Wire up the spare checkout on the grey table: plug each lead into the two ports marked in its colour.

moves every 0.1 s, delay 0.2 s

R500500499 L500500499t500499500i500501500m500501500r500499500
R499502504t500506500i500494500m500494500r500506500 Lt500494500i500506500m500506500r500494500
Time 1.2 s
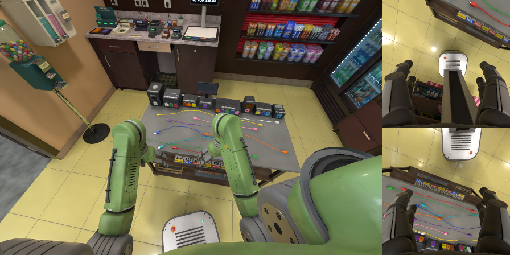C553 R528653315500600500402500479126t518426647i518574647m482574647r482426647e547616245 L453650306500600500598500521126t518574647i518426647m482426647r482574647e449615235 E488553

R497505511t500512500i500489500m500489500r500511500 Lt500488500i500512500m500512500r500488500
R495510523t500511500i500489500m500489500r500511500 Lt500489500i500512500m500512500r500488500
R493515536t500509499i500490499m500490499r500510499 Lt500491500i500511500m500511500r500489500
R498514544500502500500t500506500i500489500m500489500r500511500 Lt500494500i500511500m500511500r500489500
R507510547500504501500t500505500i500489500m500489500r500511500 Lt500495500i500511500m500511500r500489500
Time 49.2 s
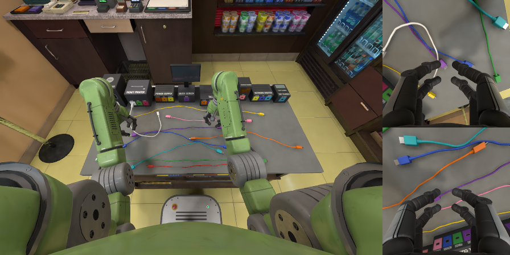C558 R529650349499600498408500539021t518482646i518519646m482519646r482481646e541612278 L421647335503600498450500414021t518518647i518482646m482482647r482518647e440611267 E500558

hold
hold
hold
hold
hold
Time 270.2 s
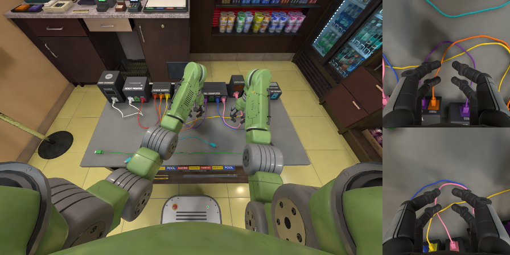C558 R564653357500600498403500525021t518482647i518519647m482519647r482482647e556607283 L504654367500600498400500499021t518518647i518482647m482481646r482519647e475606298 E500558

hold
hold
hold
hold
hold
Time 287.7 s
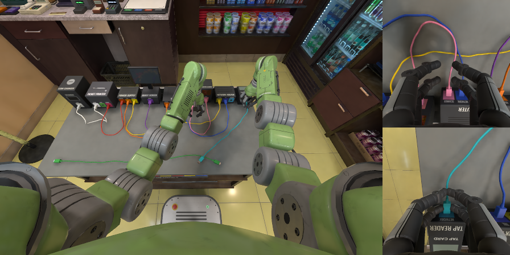C558 R583659387499600498400499493000t519496647i518506647m482513646r482488645e566591314 L503653366500600499400500499021t518518647i518482647m482481646r482519647e473606298 E500558

hold
R499496500e499508495
R499498495e498516489
R499498495e499513491
hold
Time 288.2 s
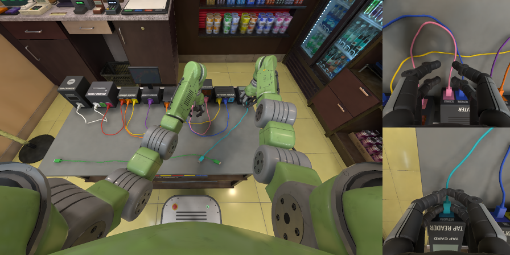C558 R583659388499600498400499493000t519496647i518506647m482513646r482488645e566592314 L503653367500600499400500499021t518518647i518482647m482481646r482519647e473606299 E500558

hold
hold
hold
R499499499t500531478i500457466m500458472r500540473
R499498501t500522486i500467478m500467481r500531482
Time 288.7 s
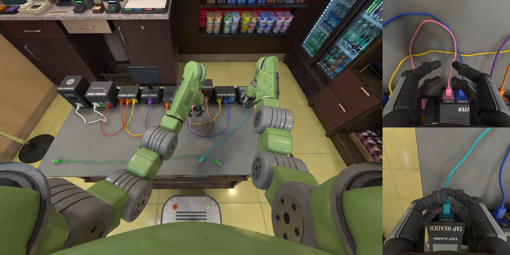C558 R583659386500600499400500493000t519496647i518506647m482513646r482488645e565595311 L503653366500600498400500499021t518518647i518482647m482481646r482519647e473606297 E500558

Rt500502495i500491493m500487494r500511495
R499497499t500487499i500510499m500503500r500495500
R499497498t500485500i500514500m500505500r500493501
R499496497t500486502i500516502m500506501r500494501
R499494495t500495501i500509501
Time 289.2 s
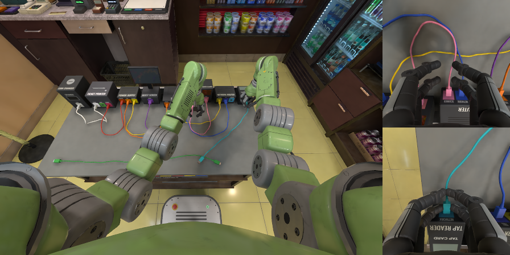C558 R583659387500600499400499493000t519492645i518506645m482514646r482486646e565594312 L503653366500600498400500499021t518518647i518482647m482481646r482519647e473606297 E500558

R499491492500499500500i500502500m500501500r500499500
R500486485500497500500
R501483475500494500500t500501500i500498500m500499500r500501500
R501486464500489500500
R501491456499485500500
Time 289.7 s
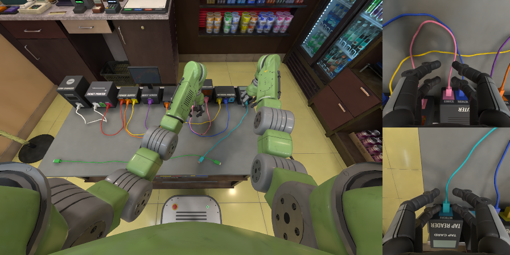C558 R583655383500600499400500491023t519481647i518520646m482519646r482481646e565595308 L503653366500600498400500499021t518518647i518482647m482481646r482519647e473606297 E500558

R501497453499483499500
R502501455498483499500
R502503464498487500500
R501503475498491500500
R500502487499495500500
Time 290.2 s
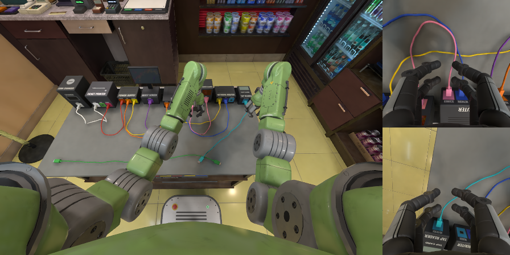C558 R585652363501600500406501467021t519481647i518518646m482519647r482482647e563602290 L503653366500600498400500499021t518518647i518482647m482481646r482519647e473606297 E500558

hold
hold
hold
B500499500
B500492500
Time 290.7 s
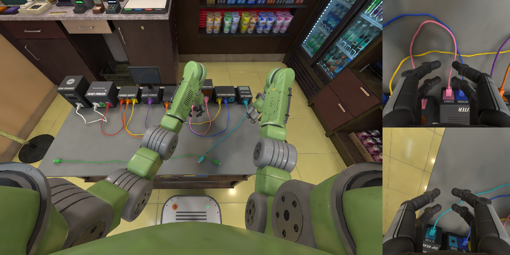C558 R585653357501600499409500459021t519481647i518518646m482519647r482482647e562603285 L503653366500600498400500499021t518518647i518482647m482481646r482519647e473606297 E500558

B500480500
R501500499 B500466500
B500455499
B501449499
B501448499
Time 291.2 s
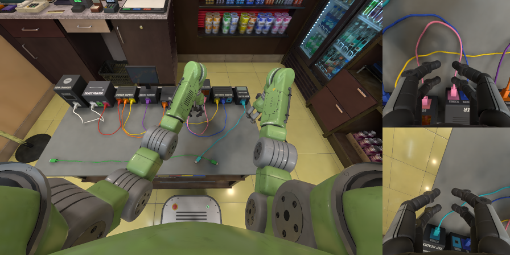C558 R586652357501600498409501459021t519481647i518518646m482519647r482482647e565603285 L505653366501600498400501499021t518518647i518482647m482481646r482519647e476606297 E500558

B501453500
B500462500
B500475500
hold
hold
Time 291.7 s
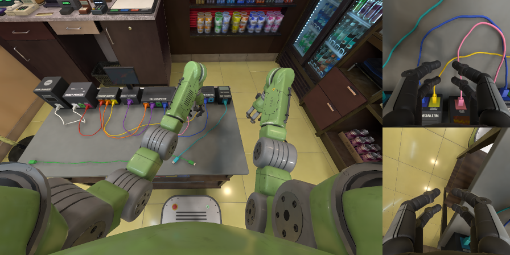C558 R584653357500600498409499459021t519481647i518518646m482519647r482482647e560603285 L502653366499600498400499499021t518518647i518482647m482481646r482519647e471606297 E500558

hold
hold
hold
hold
hold
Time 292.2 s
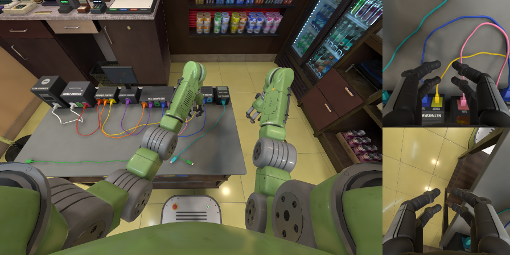C558 R585652357501600498409500459021t519481647i518518646m482519647r482482647e563603285 L504653366500600498400500499021t518518647i518482647m482481646r482519647e474606297 E500558

hold
hold
hold
hold
R495499496500497500500t500499500i500502500m500501500r500498500 L491498497
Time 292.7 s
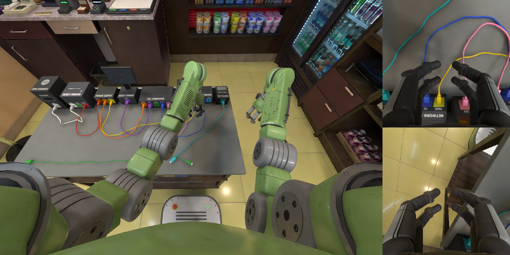C558 R585653357501600498409500459021t519481647i518518646m482519647r482482647e562603285 L503653366500600498400500499021t518518647i518482647m482481646r482519647e473606297 E500558

R489498493500493500500 L480496495
R479497488500488500500 L464494491
R471497485500484500500m500501500 L452492489
R467497483500482500500e486507483 L446492488
R467497483500481500500e487509484 L445494488e486500493
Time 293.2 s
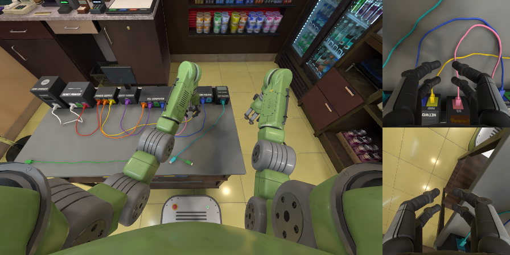C558 R581652354501600499413500451023t519480647i518520646m482519647r482480647e559603282 L495652364500600499400500499021t518518647i518482647m482481646r482519647e469607294 E500558

R468498483499481500500e488511485 L445497488
R468498483499481500500e488511486 L445500488
R468498484500481500500e489510486 L445501488
R467498484500481500500e490509487 L445504488
R467498483499482500500e491508488 L446506488e481500489
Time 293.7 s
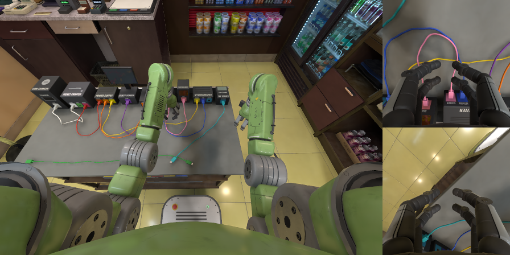C558 R565651346502600499434500425024t519480647i518520646m482520647r482480647e553608273 L468650359501600499400501499021t518518647i518482647m482481646r482519647e457610287 E500558

R467498484499482500500e491506489 L449507489e482499490
R467499485499481501500e491504489 L460505491
R467501485499481501500 L472504493
R467500488500481500500 L487501496
R466500491500481500500 L496500498
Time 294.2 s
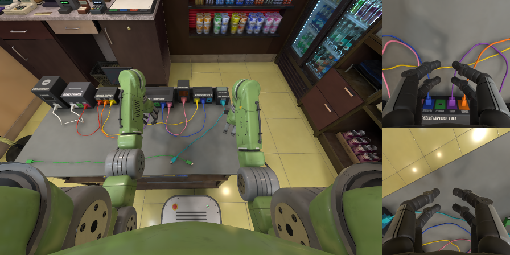C558 R547651339502600499463500407024t519480647i518520646m482520647r482480647e548612266 L442653354501600498400501499021t518518647i518482647m482481646r482519647e447610281 E500558

R465500492500481500500e492503499
R464501492500482501500
R463502491500481501500
R462502490500481500500
R463503487500481500500
